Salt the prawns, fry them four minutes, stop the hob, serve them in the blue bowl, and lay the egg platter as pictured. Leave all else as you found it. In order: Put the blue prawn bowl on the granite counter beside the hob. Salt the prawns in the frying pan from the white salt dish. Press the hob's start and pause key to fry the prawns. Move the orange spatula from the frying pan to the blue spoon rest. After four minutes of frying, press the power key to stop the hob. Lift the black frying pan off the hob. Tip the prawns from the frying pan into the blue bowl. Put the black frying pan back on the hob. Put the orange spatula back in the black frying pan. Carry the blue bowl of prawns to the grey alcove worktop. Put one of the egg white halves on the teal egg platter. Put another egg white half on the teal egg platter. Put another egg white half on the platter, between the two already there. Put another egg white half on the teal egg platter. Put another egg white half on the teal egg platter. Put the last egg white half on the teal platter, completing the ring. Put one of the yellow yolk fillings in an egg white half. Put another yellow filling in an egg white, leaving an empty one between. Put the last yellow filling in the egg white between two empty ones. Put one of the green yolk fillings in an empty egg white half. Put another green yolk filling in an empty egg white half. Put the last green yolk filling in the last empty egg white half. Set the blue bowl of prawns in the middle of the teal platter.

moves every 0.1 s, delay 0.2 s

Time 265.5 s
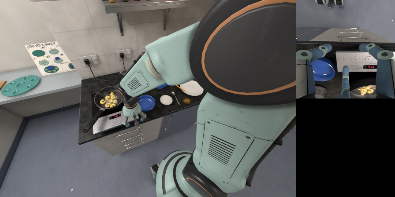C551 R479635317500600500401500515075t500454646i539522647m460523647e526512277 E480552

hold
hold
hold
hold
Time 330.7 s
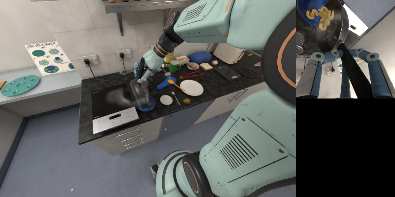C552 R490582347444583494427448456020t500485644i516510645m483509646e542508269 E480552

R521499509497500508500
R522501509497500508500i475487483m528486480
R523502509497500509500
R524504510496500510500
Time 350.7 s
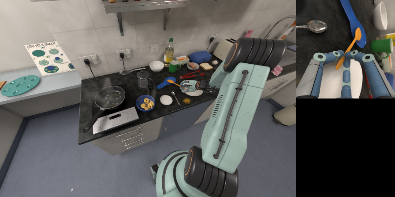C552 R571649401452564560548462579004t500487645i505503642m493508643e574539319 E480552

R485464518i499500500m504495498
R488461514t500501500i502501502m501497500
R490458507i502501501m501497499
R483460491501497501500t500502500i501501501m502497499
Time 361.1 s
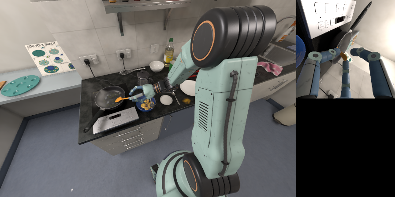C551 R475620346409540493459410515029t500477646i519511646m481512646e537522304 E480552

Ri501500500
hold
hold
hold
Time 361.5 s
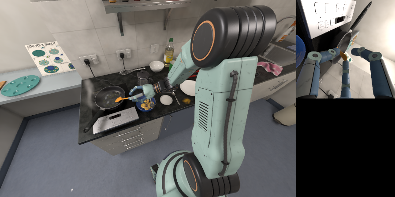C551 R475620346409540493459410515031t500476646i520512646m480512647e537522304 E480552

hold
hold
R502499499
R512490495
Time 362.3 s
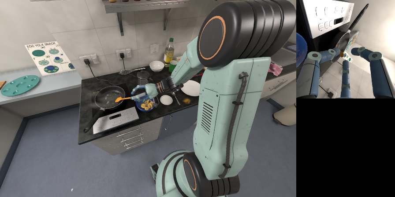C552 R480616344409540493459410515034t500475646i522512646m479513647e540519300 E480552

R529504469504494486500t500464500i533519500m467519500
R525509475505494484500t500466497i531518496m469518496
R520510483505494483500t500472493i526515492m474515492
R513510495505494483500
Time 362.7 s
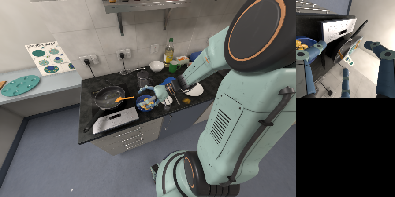C551 R494614332416553491446416508112t500435647i555532648m445532648e544512285 E480552

R506509505505493484500
R502508510505493484500t500500499
R499507513505494484500t500499499
R497507515505495484500
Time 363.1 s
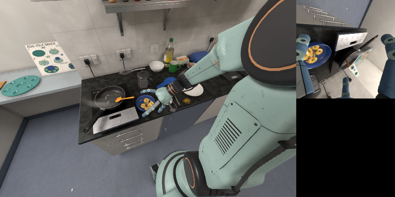C551 R500619329432573488427431496142t500408641i580546640m420546641e543509277 E480552

R496507518505495484500
R495508521505494484500
R493508523505494484500
R492508524505495485500
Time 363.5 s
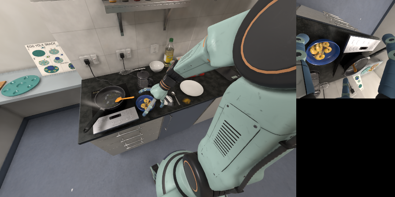C551 R500622336453587489414452485142t500407640i581546640m419547640e541510278 E480552

R492509525506495485500
R493509525506494485500
R493509524505495485500
R493509523505495485500
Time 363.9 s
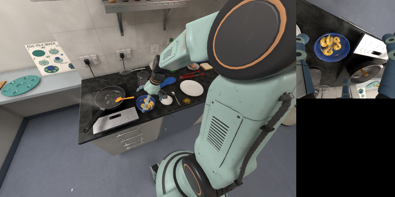C551 R498626346476597493407475474142t500407640i581546640m419547640e535513286 E480552

R493508521505495487500
R496504512503497493500
R499501503502500498500
R501500500
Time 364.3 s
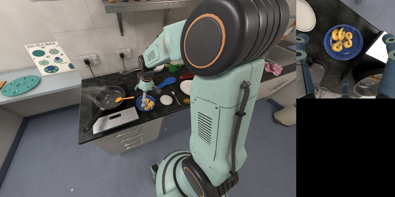C552 R496630357498600499406498465142t500407640i581546640m419547640e528517294 E480552

R501500500500500500500
R500500500
hold
R500503499
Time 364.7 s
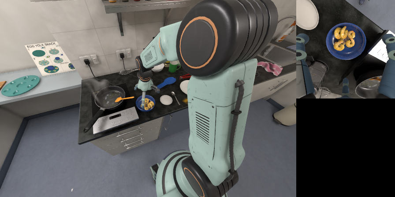C551 R496630358500600500406500465142t500407640i581546640m419547640e527518295 E480552

R500515499
R499529500
R499535501
R499534501
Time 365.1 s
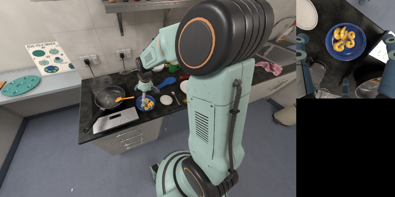C551 R496633358500600500407500465142t500407640i581546640m419547640e527519296 E480552

R500530500
R500526499
R500515499
hold
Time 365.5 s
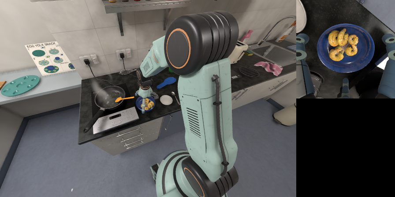C552 R495648358500600500407500464142t500407640i581546640m419547640e523524303 E480552

hold
R500500500t500507504i495497503m506496504
Rt500513507i490494507m511493507
Rt500512506m511494506
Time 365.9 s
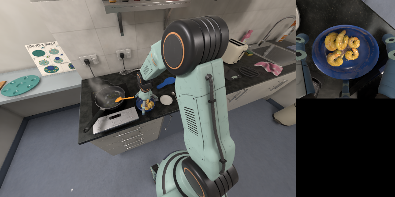C551 R495652358500600500407500465142t500407640i581546640m419547640e522525305 E480552

Rt500508503i491495504m510495503
Rt500505501i490495502m510494501
Rt500504500i489494500m511494500
Rt500504500i501500500m499500500
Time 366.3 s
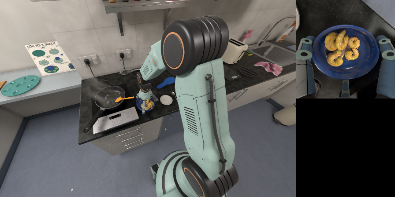C551 R495652358500600500407500465142t500420647i571541646m431540646e522526305 E480552

Rt500502501i491495503m510495503
Rt500511504i478488505m523487504
Rt500519505i465480504m534480503
Rt500521504i468482503
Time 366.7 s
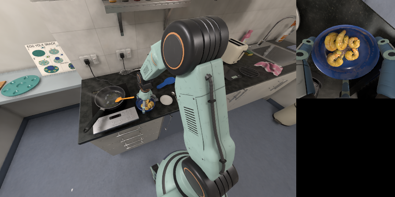C551 R495652358500600500407500465137t500422646i567538646m435538646e522526305 E480552

Ri470484503m531483502
hold
Rt500519504m531482502
hold
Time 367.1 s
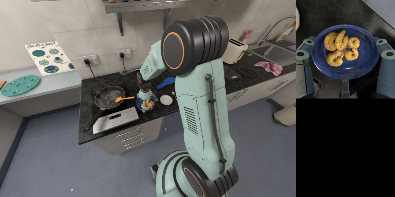C551 R495652358500600500406500465132t500422647i563535647m438535647e522526305 E480552

hold
R501481500
R502462500
R508451497500502500500
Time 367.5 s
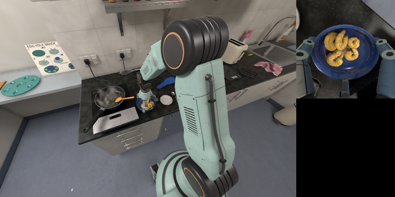C551 R495652358500600500406500465132t500422646i563535647m437535647e522526305 E480552

R515447495500505500500t500520505i472484503m530482502
R521447494500508500500
R524449493500509500500
R525451492500509500500
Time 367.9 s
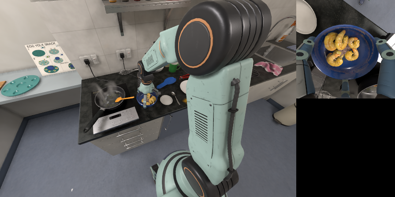C551 R499633357500600500405500468132t500421646i563535647m437535647e528517294 E480552

R525450492499509499500
R526450492499509499500m529481502
R525452492500509500500
R521458493500508500500
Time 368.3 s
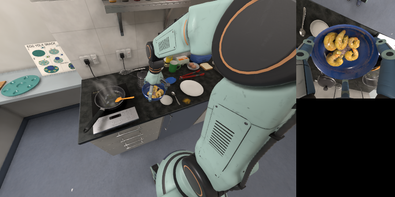C551 R509611353500600500402500481133t500421646i563535647m437535647e537511280 E480552

R517467494499506499500i473484503
R509482498499503499500
hold
hold
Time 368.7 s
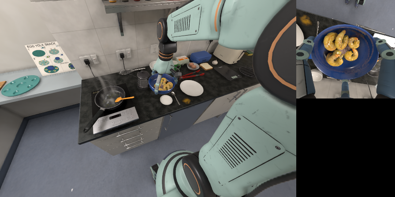C551 R519593350500600500400500493133t500421646i563535647m437534647e541508269 E480552

hold
R501499499t499522505i474483503m529481502
hold
R500499500
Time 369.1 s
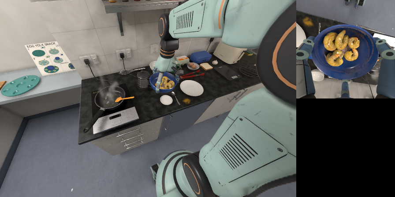C552 R519592350500600500400500493133t500420646i563535647m437534647e542508269 E480552

B500501500
Rt499522505m528480502 B500503500
B500505500
B499507500
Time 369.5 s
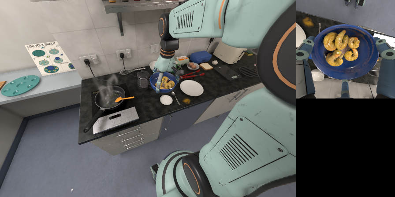C552 R519592350500600500400500493133t500420646i563534647m437534647e542508269 E480552

B499508500
B499510500
B500512500
B499514500
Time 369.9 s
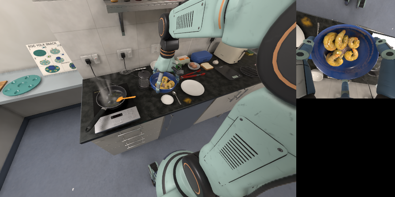C552 R519592350500600500400500493133t500420646i563534647m437534647e542508269 E480552

Rt499523505i475482503m528479502 B499515501
B499517501
B499518500
B499520500
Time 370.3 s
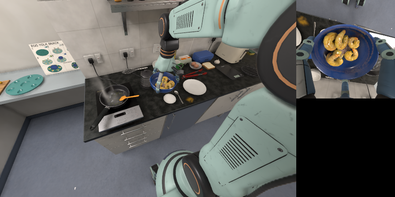C552 R519592350500600500400500493133t500420646i563534647m437534647e542508269 E480552

B499521500
B498523500
B498525500
B498526501
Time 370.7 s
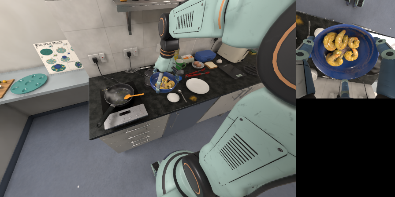C552 R519592350500600500400500493133t500420646i563534647m437534647e542508269 E480552

B498527501
Rt499523505i476483503m527478502 B498528501
B498530500
B498531500
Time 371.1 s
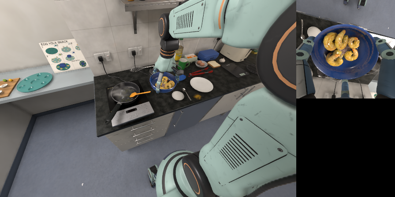C551 R519592350500600500400500493133t500420646i563534647m437534647e542508269 E480552

B498532500
B498533501
B498533501
B498535501
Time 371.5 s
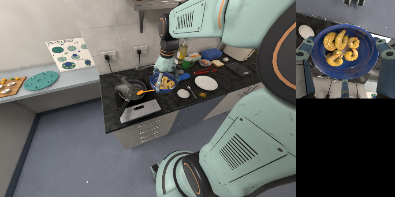C551 R519592350500600500400500493133t500420646i563534647m437534647e542508269 E480552

Rt499523505i477483503 B498535500
Rt499523505 B498536500
Rt499523505i478483503 B497537501
Rt499524505 B497538501
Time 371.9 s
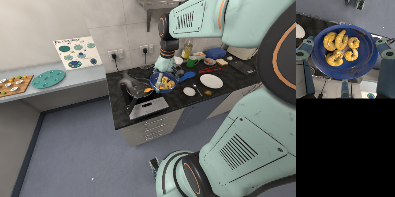C551 R519592350500600500400500493133t500420646i563534647m437534647e542508269 E480552

Rt499524505 B497539500
Rt499524505 B498539500
Rt499524505 B498539501
Rt499524505 B497540501
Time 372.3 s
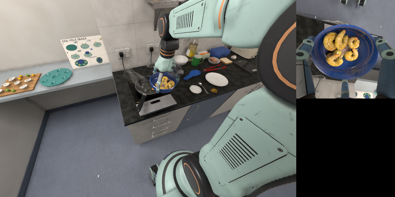C551 R519592350500600500400500493133t500420646i564534647m437534647e542508269 E480552

Rt499524505i479483503m526478502 B497540501
Rt499524505 B497541501
Rt499524505 B498540500
Rt499524505 B498540500
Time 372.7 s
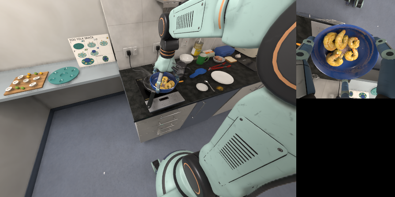C552 R519592350500600500400500493133t500420646i564534647m437534647e541508269 E480552

Rt499524505 B497541501
Rt499524505m526477502 B497540501
Rt499524505 B497540500
Rt499524505i480483503 B498539500
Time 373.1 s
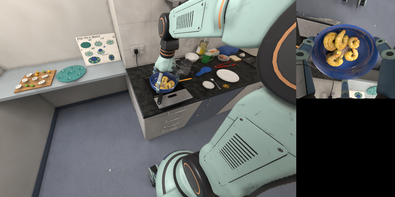C552 R519592350500600500400500493133t500420646i564534647m437534647e542508269 E480552

Rt499524505 B498539501
Rt498524505 B497539501
Rt498524505 B497538501
Rt498524505 B497538500
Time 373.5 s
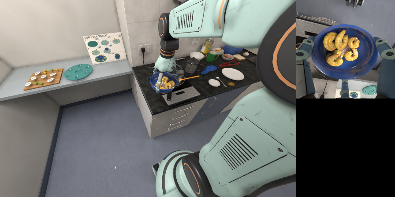C552 R519592350500600500400500493133t500420646i564534647m437533647e542508269 E480552

Rt498524505 B498537500
Rt498524505 B498536501
Rt498524505i481483503 B498536501
Rt498524505 B498535501
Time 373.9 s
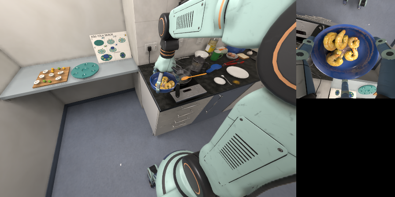C551 R519592350500600500400500493133t500420646i564534647m437533647e542508269 E480552

Rt498525505 B498533500
Rt498525505 B498532500
Rt498525505i481484503 B498531500
Rt498525505 B498530501
